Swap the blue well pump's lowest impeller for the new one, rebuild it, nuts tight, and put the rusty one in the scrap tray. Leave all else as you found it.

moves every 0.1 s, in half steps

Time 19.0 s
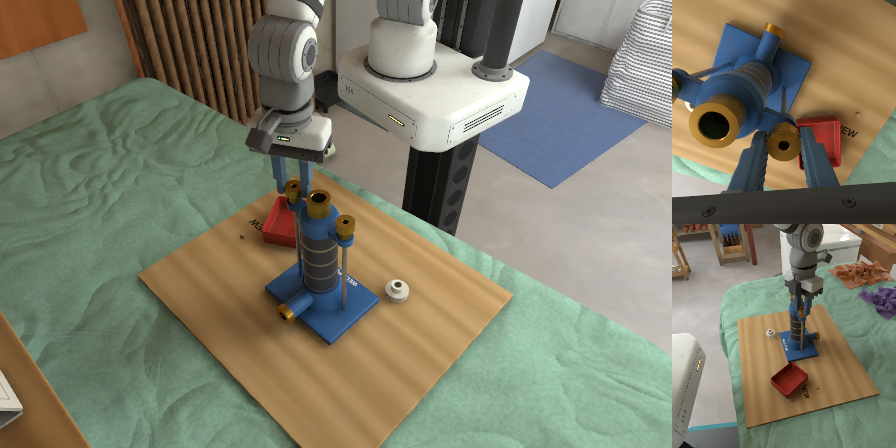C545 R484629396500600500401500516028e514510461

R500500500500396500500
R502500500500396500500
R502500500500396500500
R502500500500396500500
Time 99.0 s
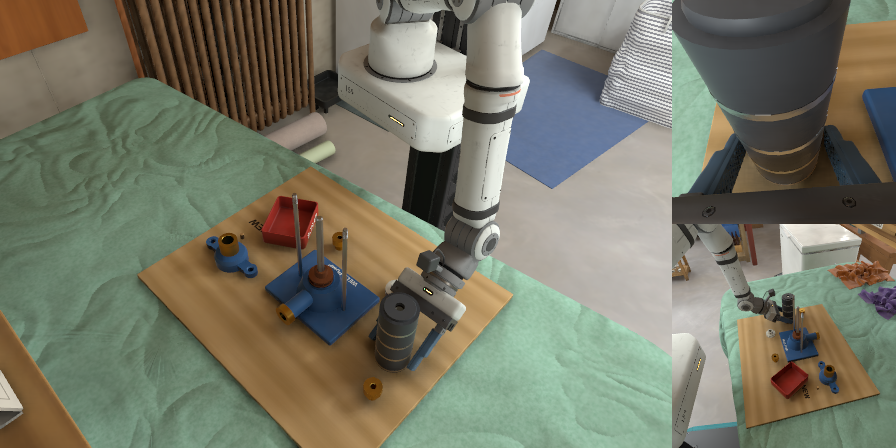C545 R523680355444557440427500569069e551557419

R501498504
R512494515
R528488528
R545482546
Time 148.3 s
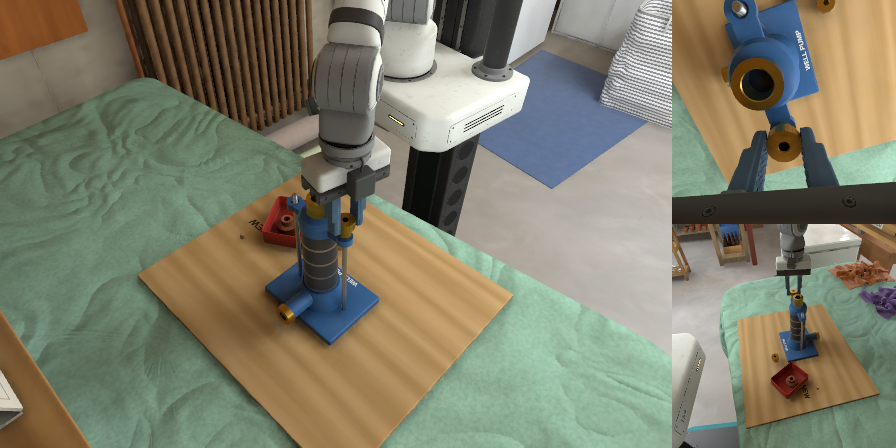C545 R504629377500600500588500547028e522515451

R500502500500596500500
R500502500500560500500
R500500500500522500500
hold
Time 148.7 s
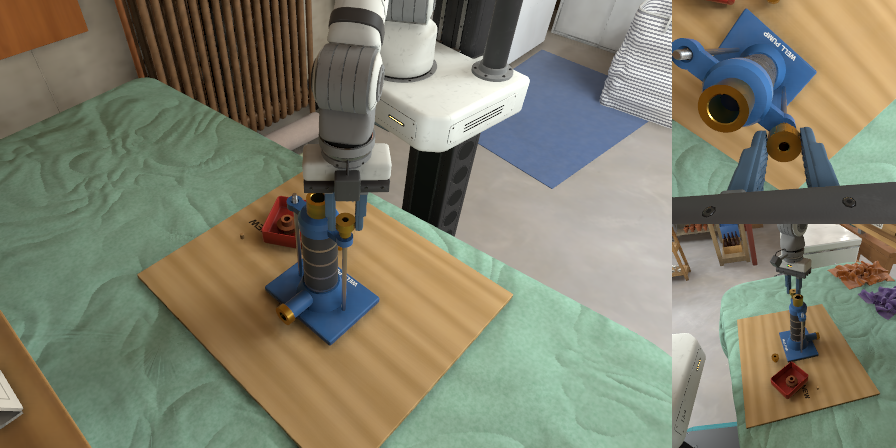C545 R504629377500600500600500502028e522515451

hold
R500502500500494500510
R500502500500482500507
R500502500500448500500
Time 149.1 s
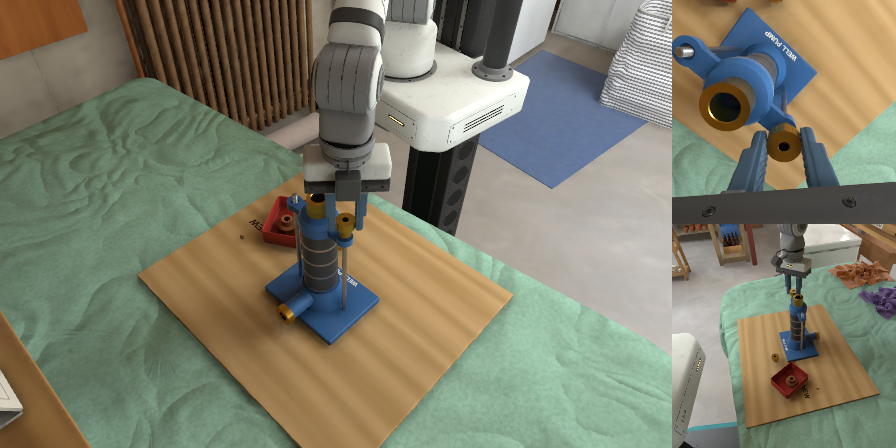C545 R504629377500600500600500508032e522515451

R500500500500414500500
R500498500500400500500
R500498500500398500500
R500500500500398500500
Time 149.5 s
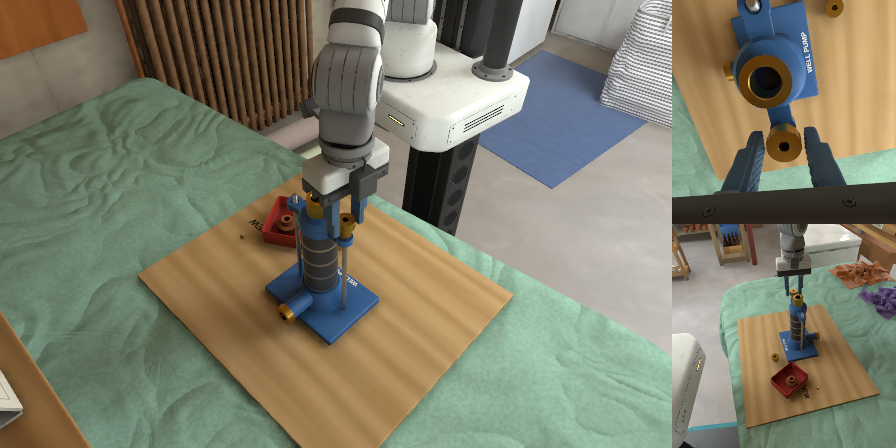C545 R504629377500600500571500570035e522515451

R500500500500396500500
R500500500500396500500
R500500500500396500500
R500500500500398500500
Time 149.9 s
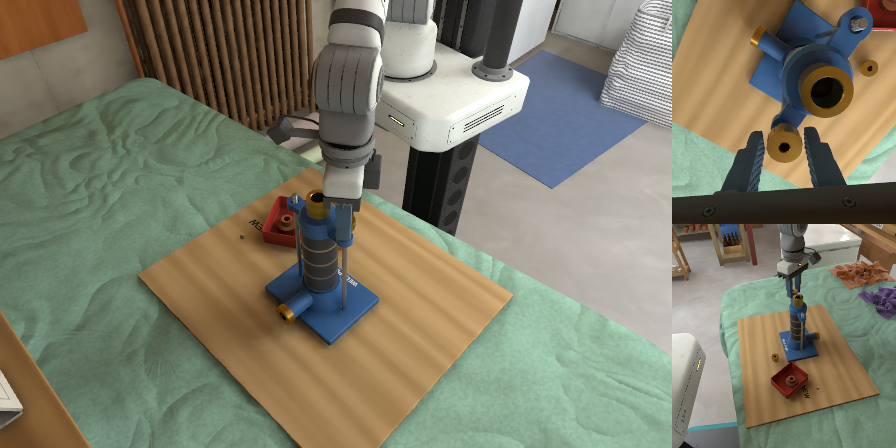C545 R504629377500600500501500600035e522515451

R500500502500398500500
R500500502500396500500
R500498500500396500500
R500500500500398500500
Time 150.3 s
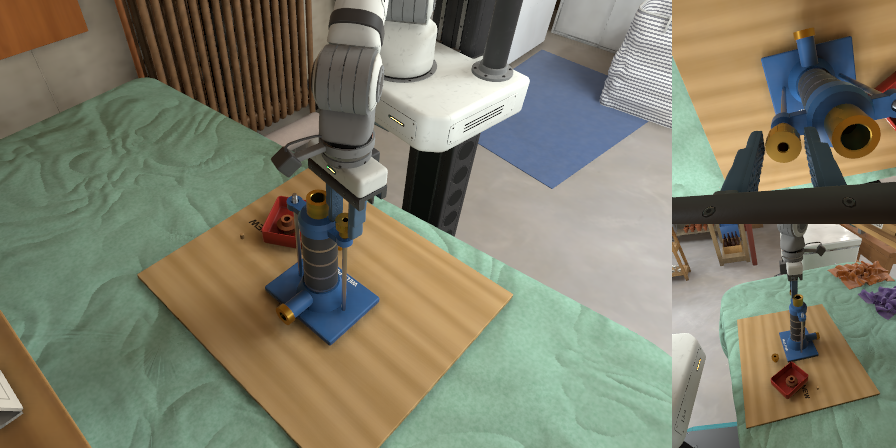C545 R504629377500600500431500572035e522515451

R500500500500398500500
R500500500500396500500
R500498500500396500500
R500500500500396500500
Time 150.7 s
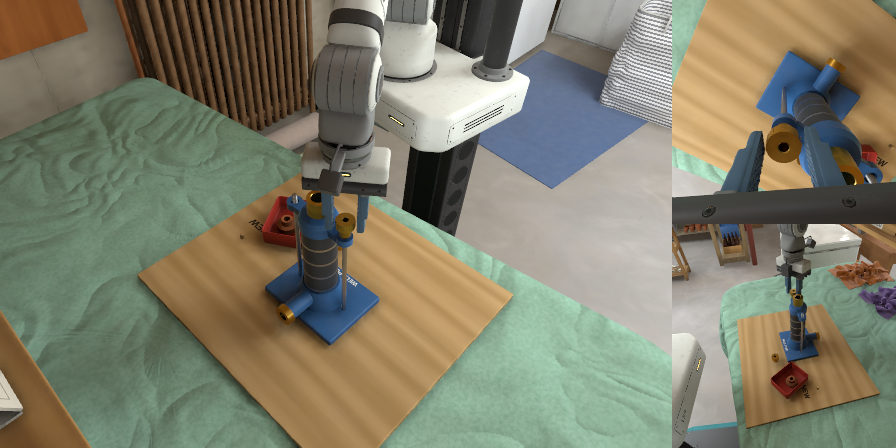C545 R504629377500600500400500503035e522515451

R500500500500398500500
R500500500500398500500
R500500500500396500500
R500500500500396500500
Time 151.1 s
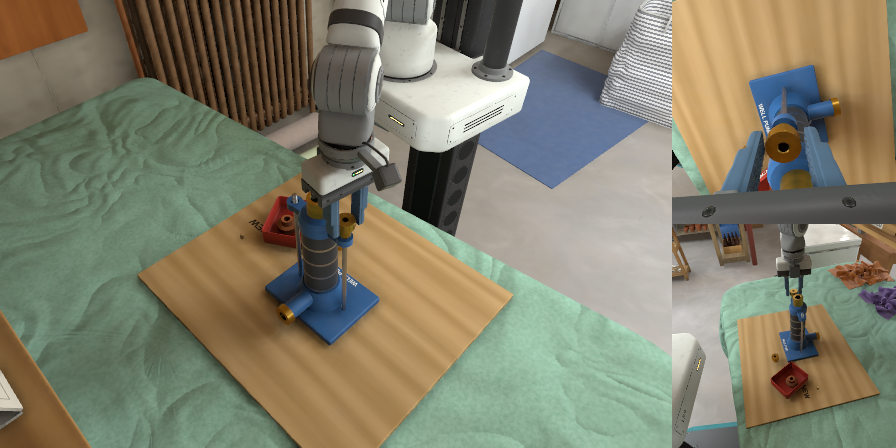C545 R504629377500600500427500432035e522516451

R500500500500398500500
R502498500500398500500
R502498502500396500500
R500500502498396500500
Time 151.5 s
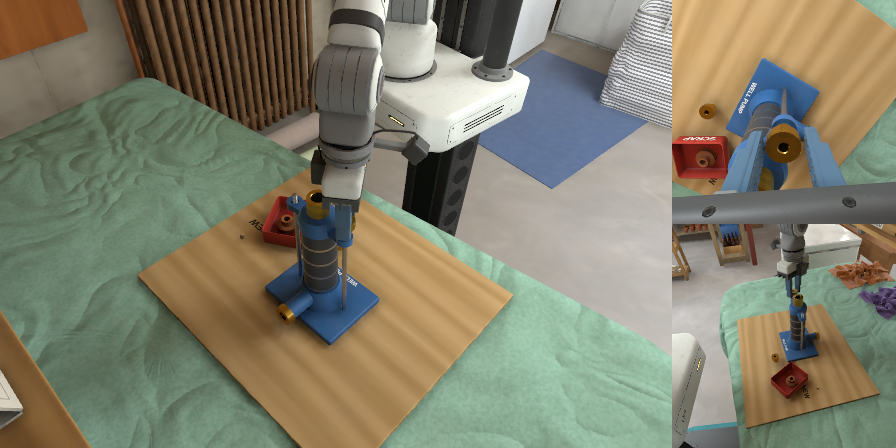C545 R504629377500600500496500400035e522516451

R500500500498396500500
R500500500500398500500
R500500500500404500500
R500500500500440500500
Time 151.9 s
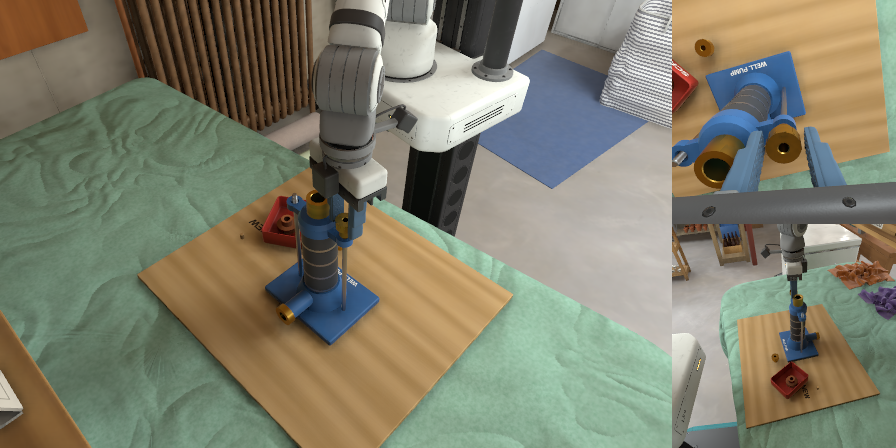C545 R504629377500600500566500425035e522515451

R500498500500478500500
hold
R500500500
R500500500500502500465
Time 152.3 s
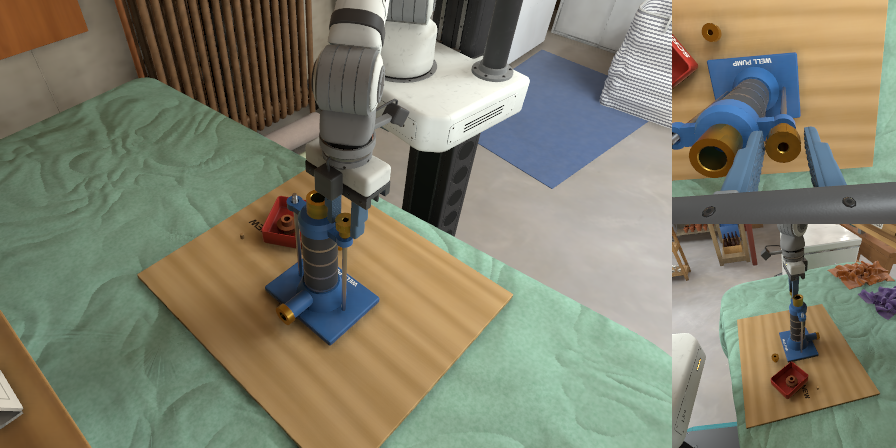C545 R504629377500600500573500431035e522515451

R500500500500508500500
R500500500500518500500
R500500500500550500500
R500500500500584500500
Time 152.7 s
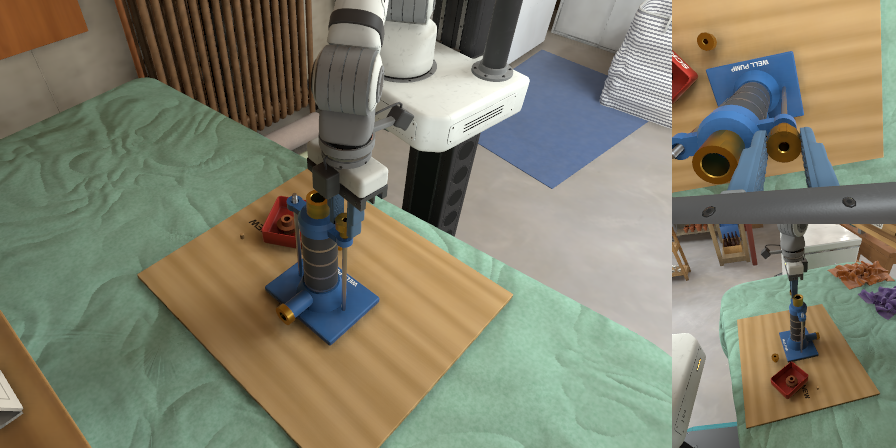C545 R504629377500600500558500419027e522516451

R500500500500600500500
R500500500500604500500
R500500500500604500500
R500500500500604500500
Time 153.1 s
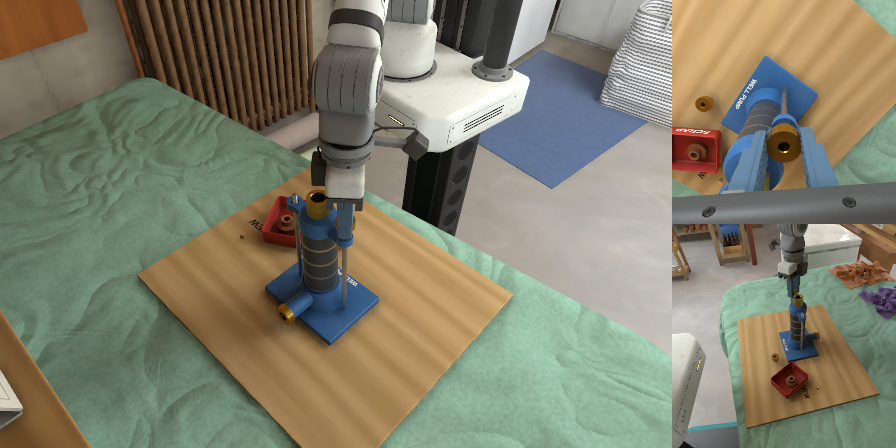C545 R504629377500600500496500400027e522515451

R500500500500604500500
R500500500500602500500
R500500500500602500500
R500500500500604500500
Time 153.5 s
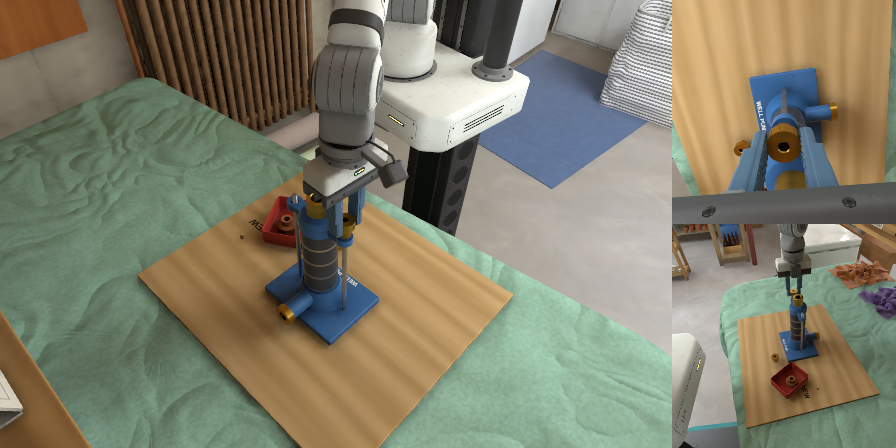C545 R504629377500600500427500432027e522515451

R500500500500604500500
R500500500500604500500
R500500500500604500500
R500500500500602500500
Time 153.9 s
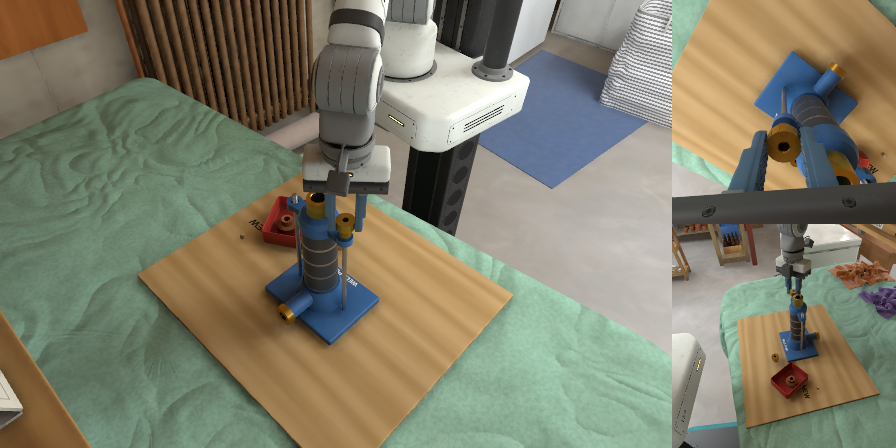C545 R504629377500600500401500513027e522515451

R500500500500602500500
R500500500500604500500
R500500500500604500500
R500500500500604500500
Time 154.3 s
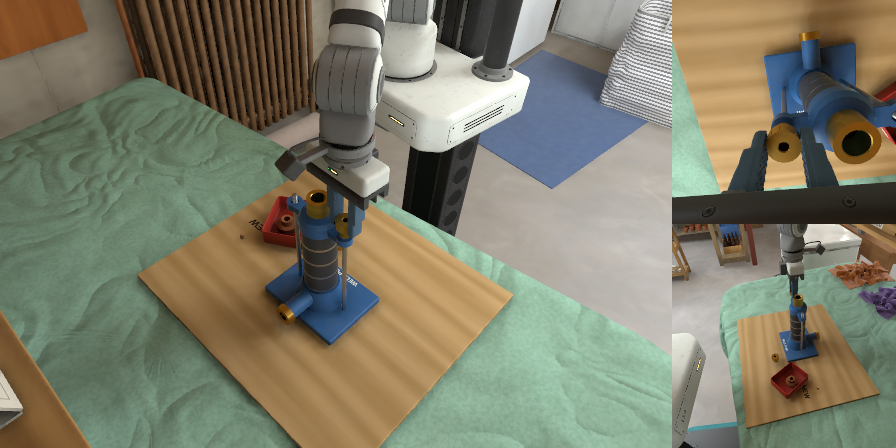C545 R504629377500600500438500579027e522515451

R500500500500604500500
R500500500500602500500
R500500500500602500500
R500500500500604500500
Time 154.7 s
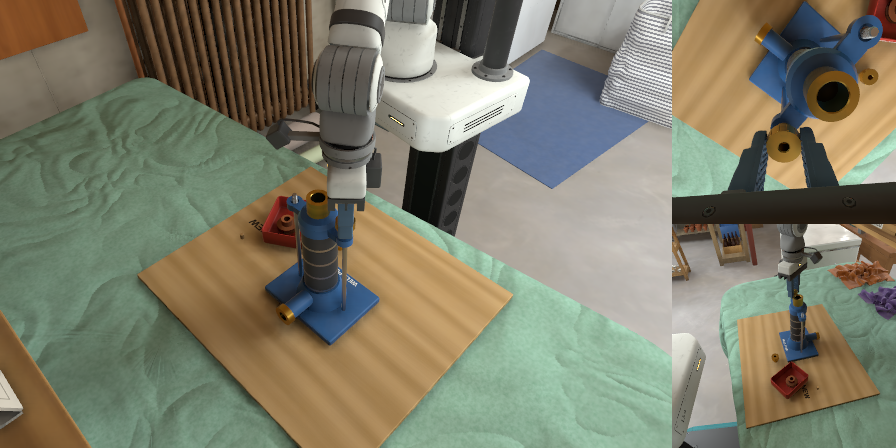C545 R504629377500600500501500600027e522515451

R500500500500604500500
R500500500500604500500
R500500500500604500500
R500500500500602500500
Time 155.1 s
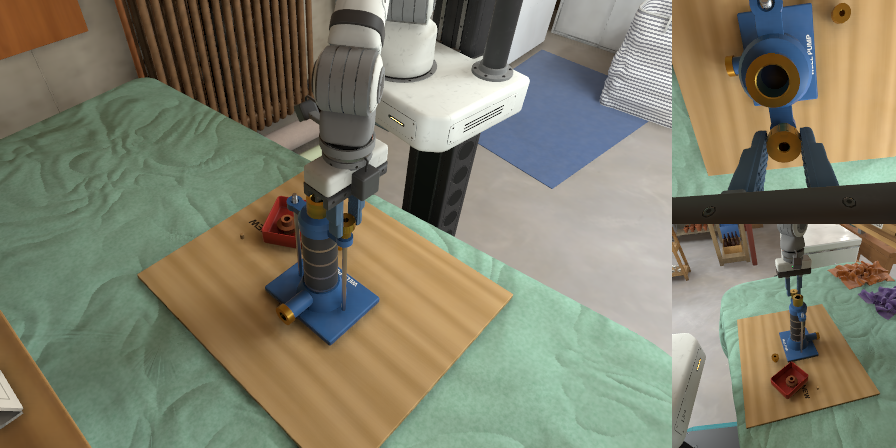C545 R504629377500600500578500563027e522516451

R500500500500602500500
R500500500500596500500
R500500500500562500500
hold
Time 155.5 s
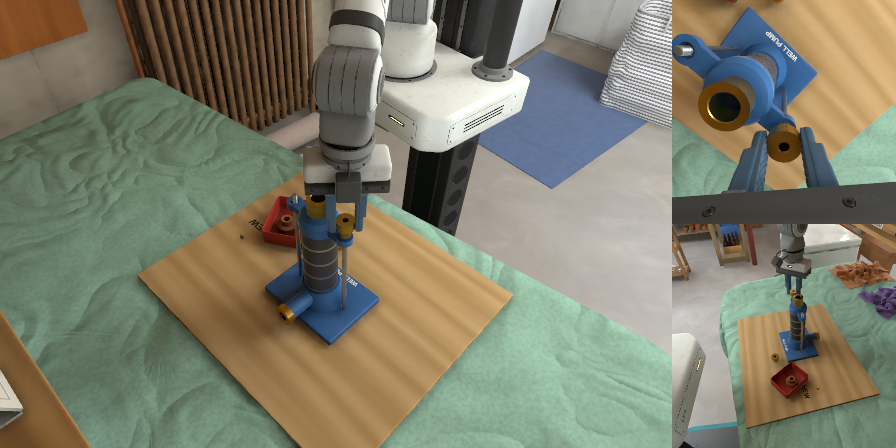C545 R504629377500600500600500504027e522516451

hold
hold
R500500500500494500510
R500500500500482500508
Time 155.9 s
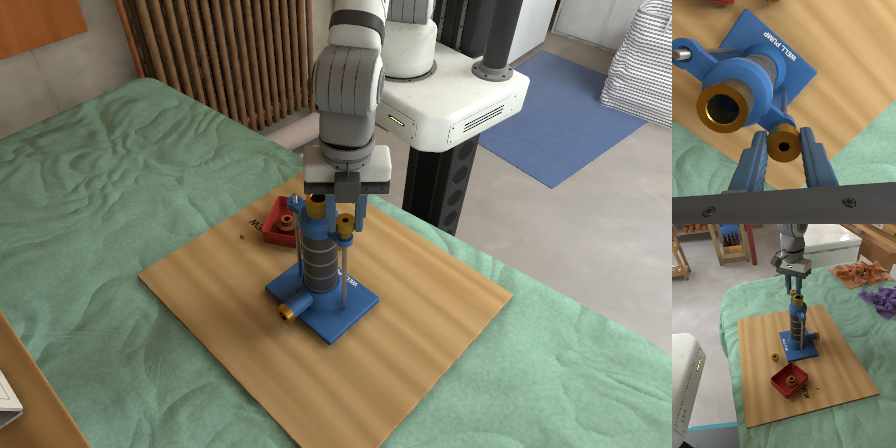C545 R504629377500600500600500504030e522516451

R500500500500448498500
R500500500500416498500
R500500500500400500500
R500498502500396500500
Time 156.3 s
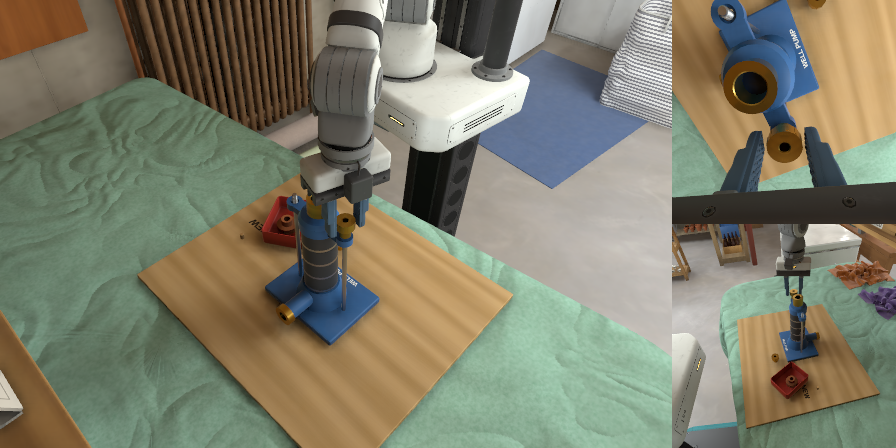C545 R504629377500600500588500547035e522516450

R500498502500396500500
R500500500500398500500
R500500500500398500500
R500500500500396500500
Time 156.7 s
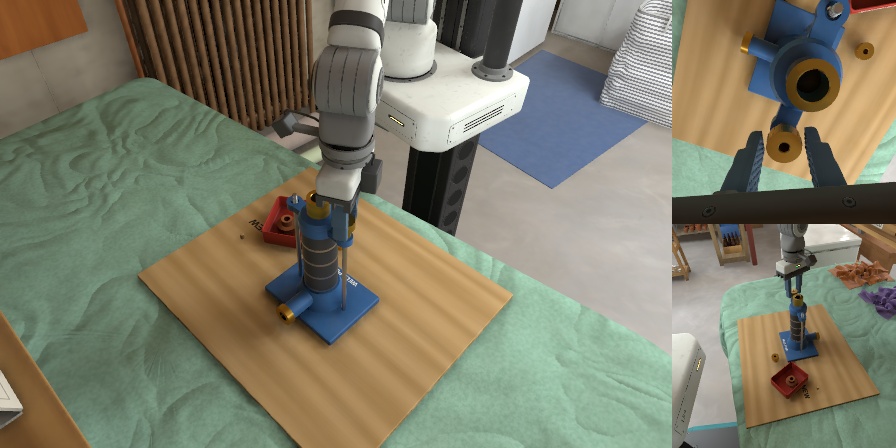C545 R504629377500600500521500598035e522516450

R500498500500396498500
R500498500500398498500
R500500500498398500500
R500500500498396500500
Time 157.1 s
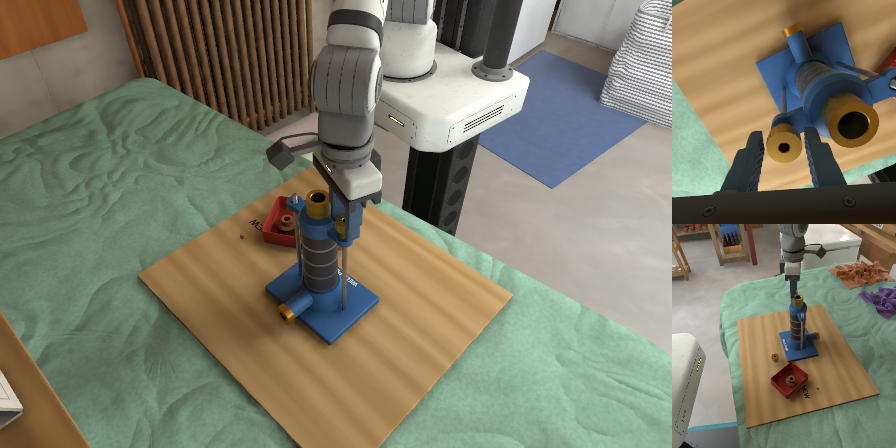C545 R504629377500600500446500584035e522516451

R500500500500396500500
R500500500500398500500
R500500500500398500500
R500498502500396500500
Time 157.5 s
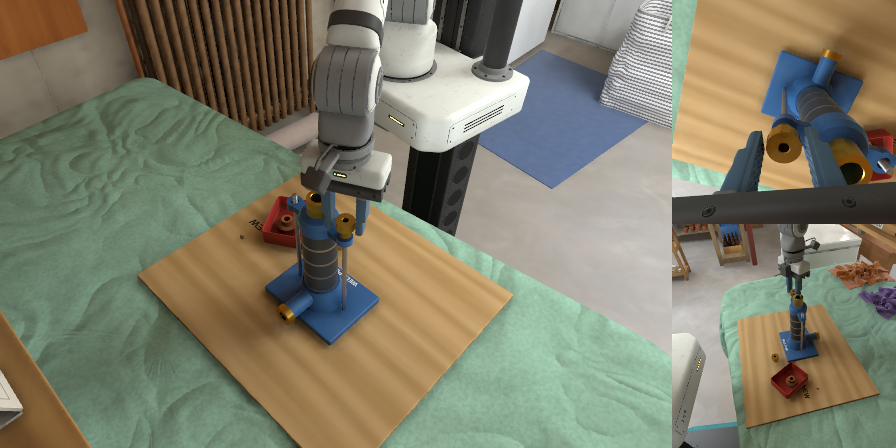C545 R504629377500600500403500523035e522516451

R500498502500396500500
R500500500500396500500
R500500500500398500500
R500500500500398500500
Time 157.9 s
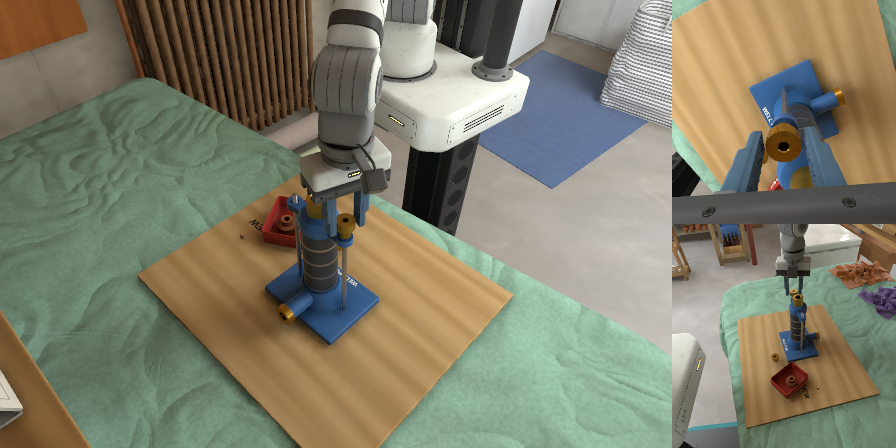C545 R504629377500600500415500447035e522516451

R500498500498396500500
R500498500498396500500
R500500500500398500500
R500500500500398500500
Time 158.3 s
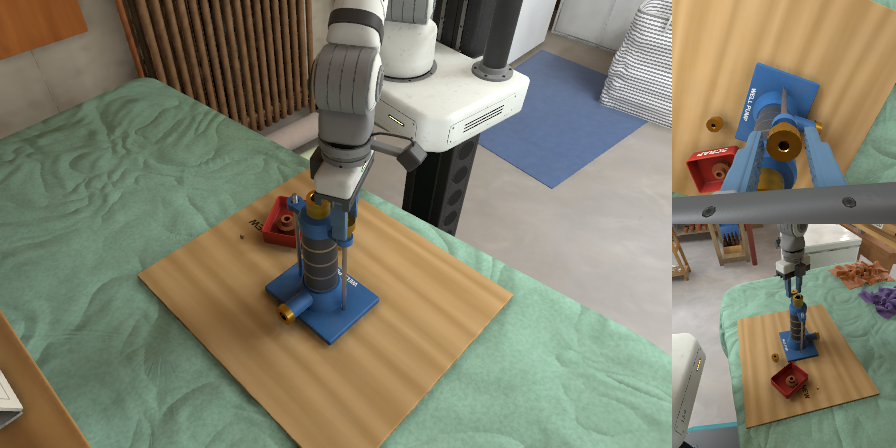C545 R504629377500600500476500403035e522516451

R502500500500396500500
R500498500500396500500
R500498500500396500500
R500500500500404500500
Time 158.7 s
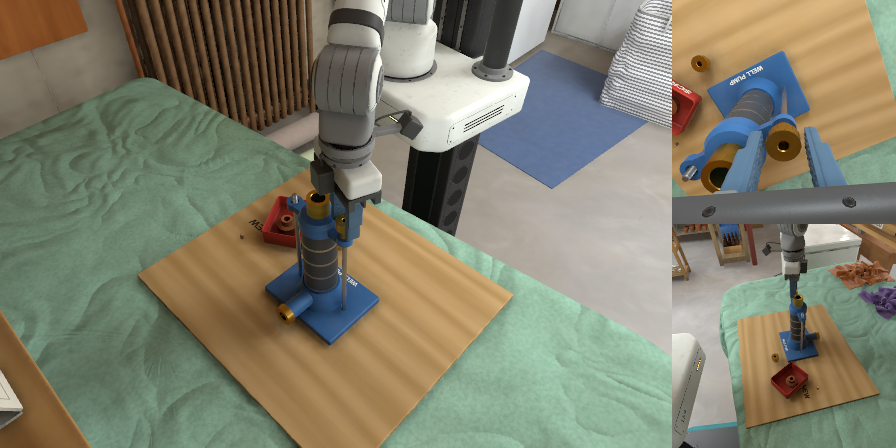C545 R504629377500600500552500414035e522516451

R500500502500440500500
hold
R500500500
hold
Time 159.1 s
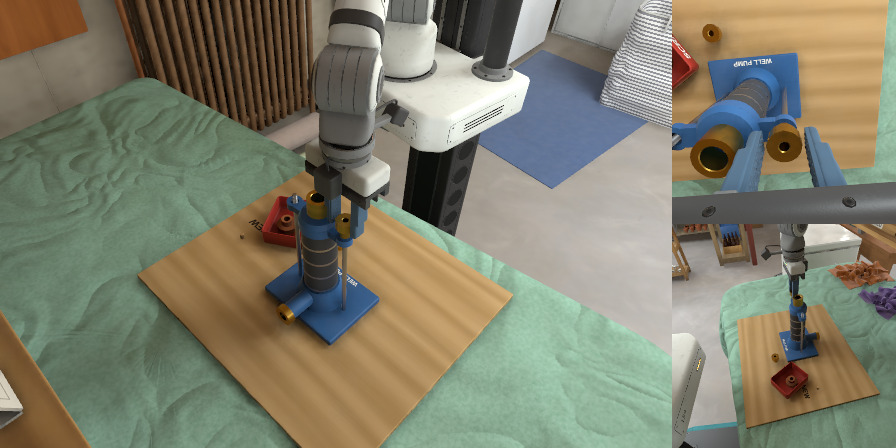C545 R504629377500600500572500431035e522516451

R500500500500500500465
R500498500500506500500
R500498500500518500500
R500500500500550500500
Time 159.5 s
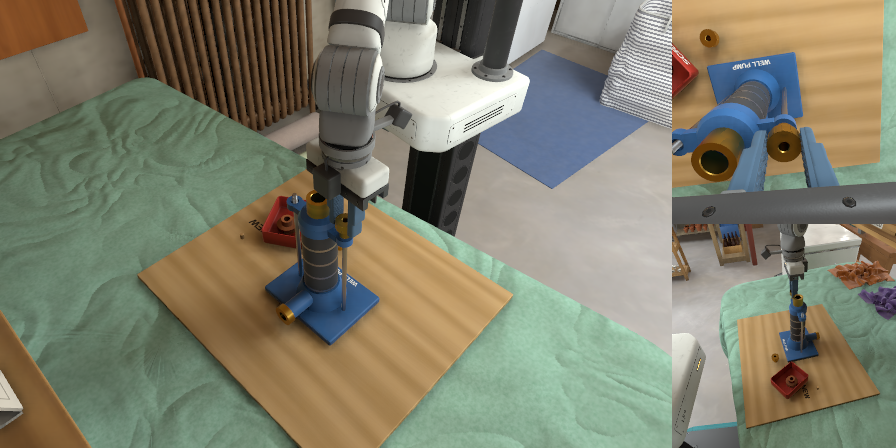C545 R504629377500600500564500424027e522516451

R500500500500584500500
R500500500500600500500
R500500500500604500500
R500500500500604500500
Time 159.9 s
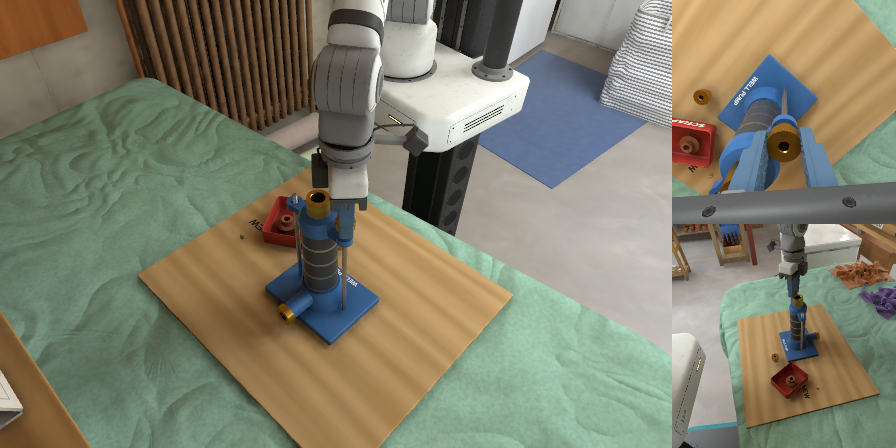C545 R504629377500600500496500400027e522516451

R500500500500604500500
R500500500500604500500
R500500500500602500500
R500500500500602500500
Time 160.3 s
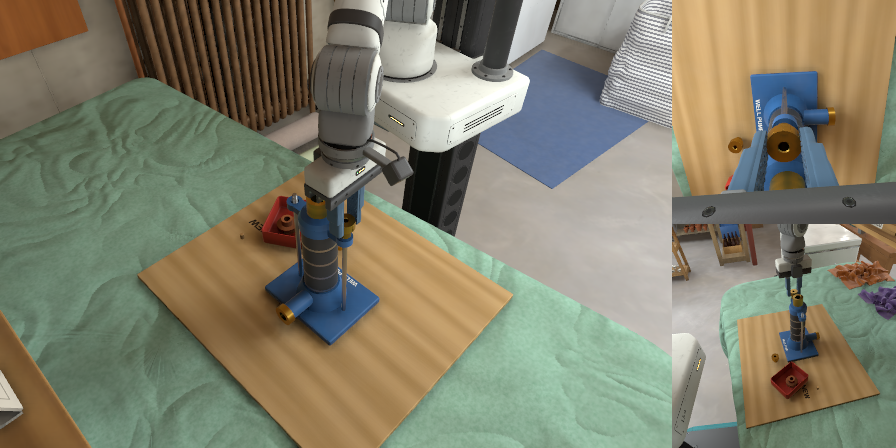C545 R504629377500600500427500432027e522516451

R500500500500604500500
R500500500502604500500
R500500500502604500500
R500500500500604500500
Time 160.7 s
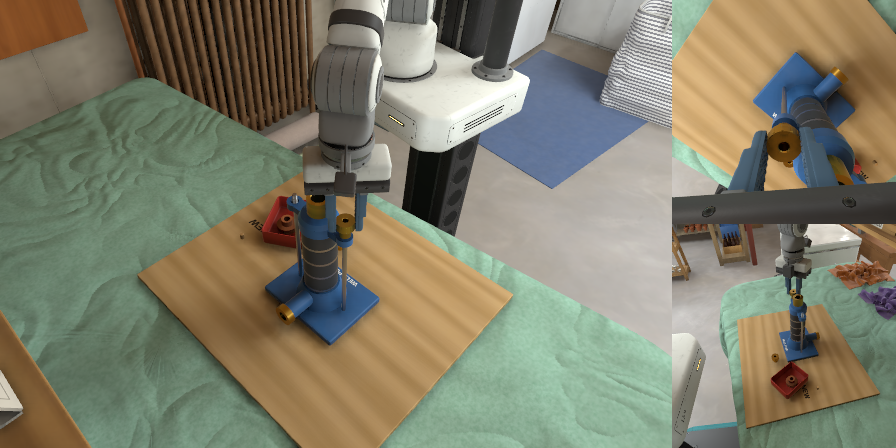C545 R504629377500600500400500503027e522516451

R500500500500602500500
R500500500500602500500
R500500500500604500500
R500500500500604500500
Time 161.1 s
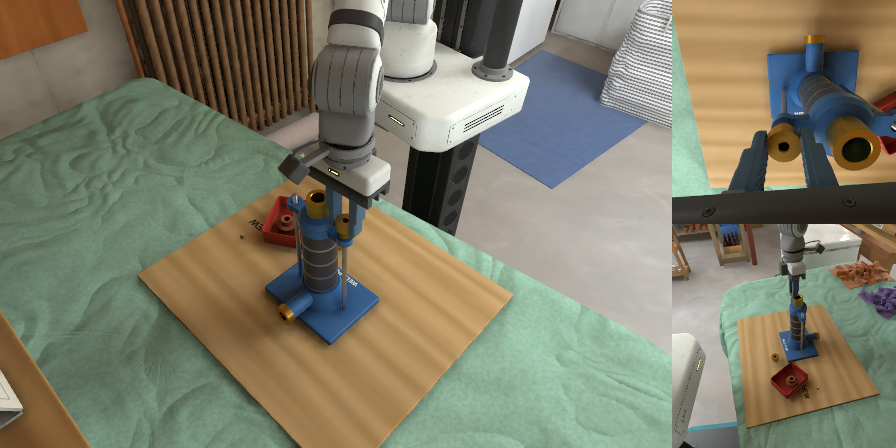C545 R504629377500600500431500572027e522515451

R500500500502604500500
R500500500502604500500
R500500500500602500500
R502500500500602500500
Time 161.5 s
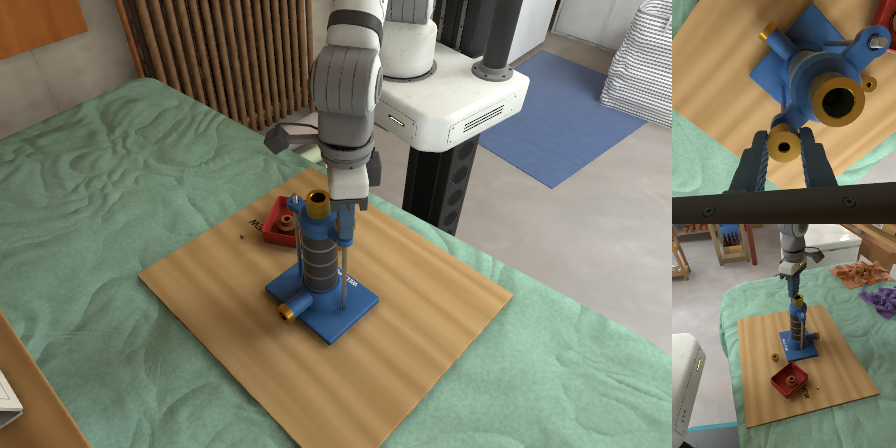C545 R504629377501600500501500600026e522516451

R502500500500604500500
R502500500500604502500
R502500500500604502500
R500500500500602500500
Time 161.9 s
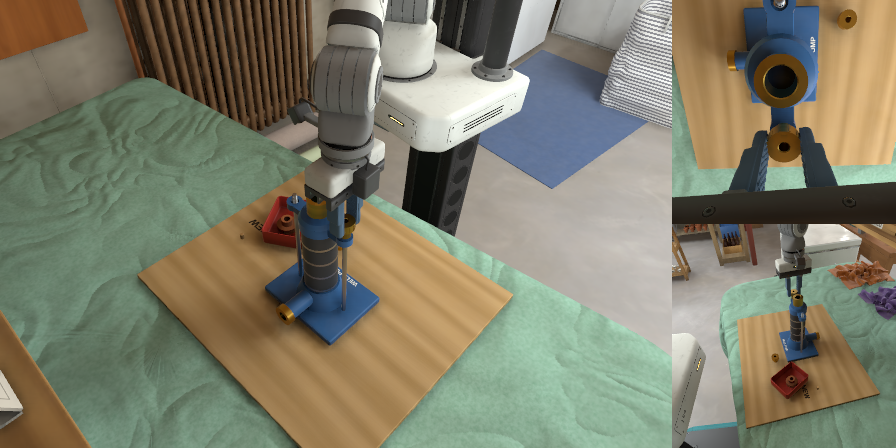C545 R504629377500600500571500570026e522516451

R500500500500602500500
R500500500502604500500
R500500500502596500500
R500500500502560500500
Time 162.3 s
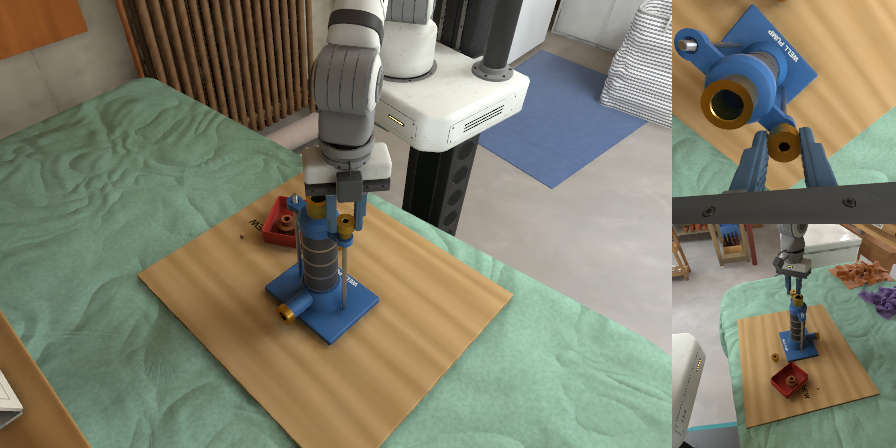C545 R504629377500600499600500507026e522515451

R500500500502522500500
hold
hold
R500500500502494500510
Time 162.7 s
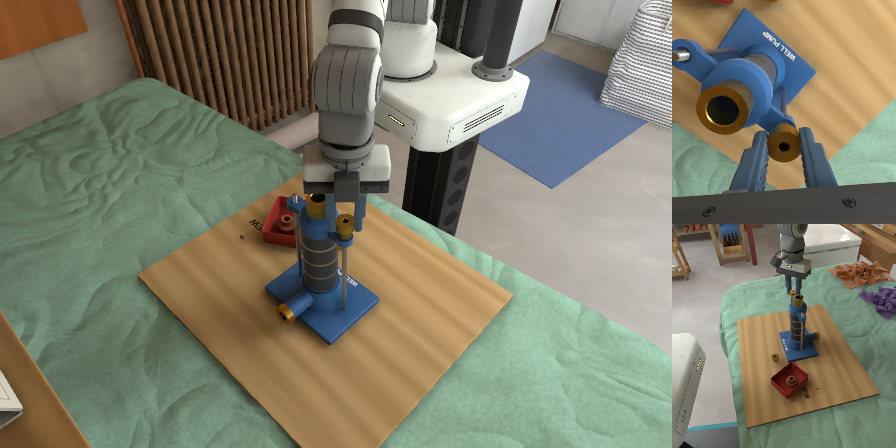C545 R504629377500600499600500503026e522515451

R500500500502482500509
R500500500502448500500
R500500500500416500500
R500500500500400500500
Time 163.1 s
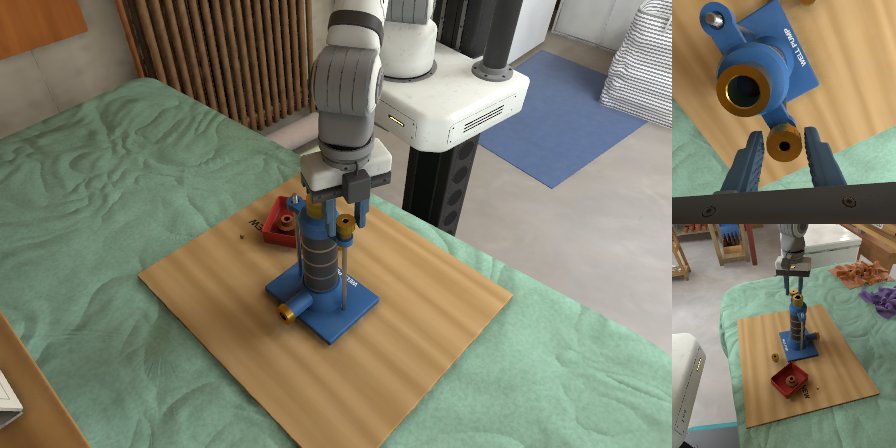C545 R504629377500600500588500547035e522516451

R500500500500398500500
R500500500500398500500
R500498500500396500500
R500498502500396500500
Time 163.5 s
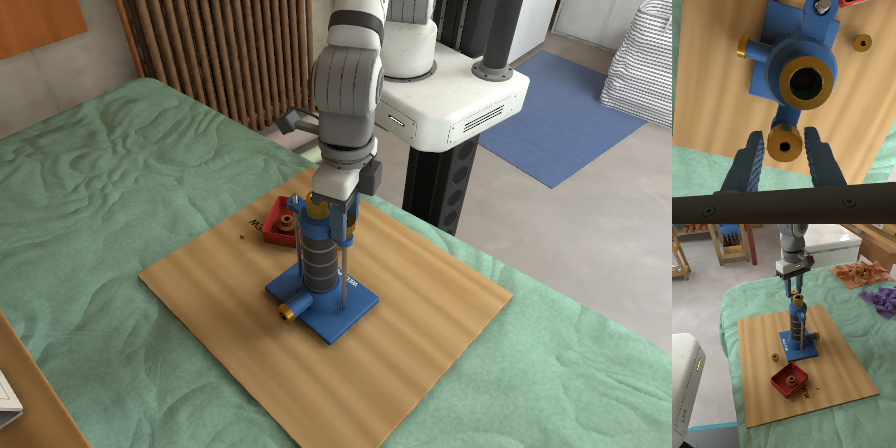C545 R504629377500600500530500595035e522516451

R502500500500398500500
R500500500500398500500
R500500500500396500500
R500500502500396498500
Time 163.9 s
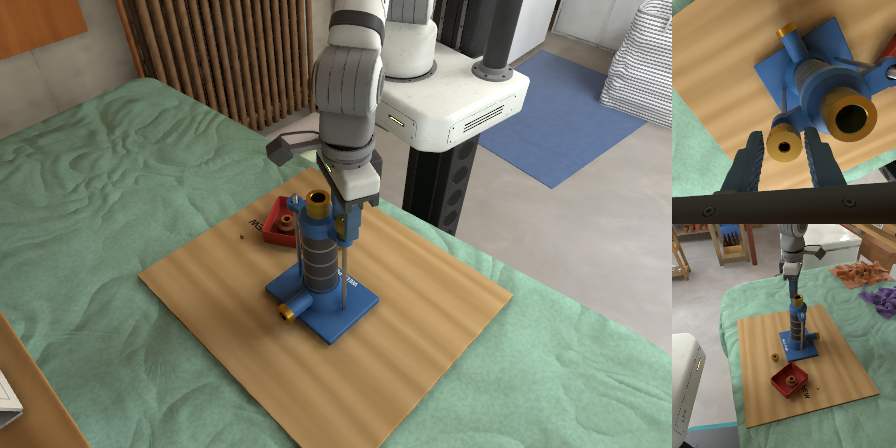C545 R504629377500600500455500589035e522516451

R500500500500398498500
R500500500500398500500
R500500500500396500500
R500498500500396500500
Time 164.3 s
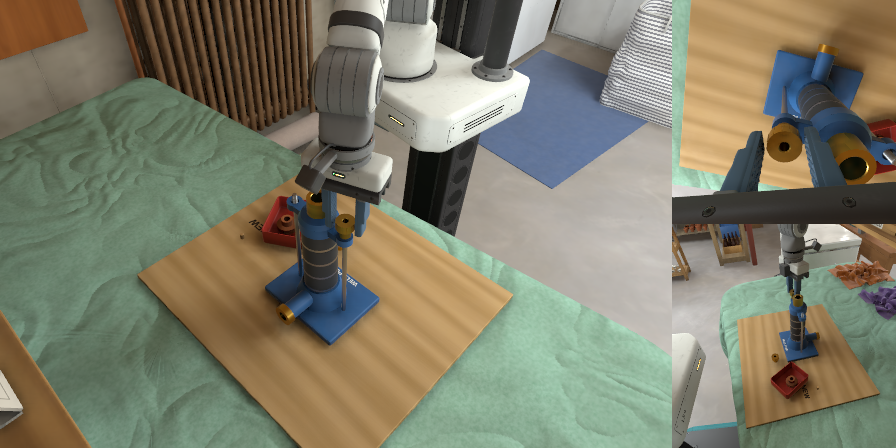C545 R504629377500600500405500532035e522516450

R500498500500398500500
R500500500498398500500
R500500500498398500500
R500500502500396500500
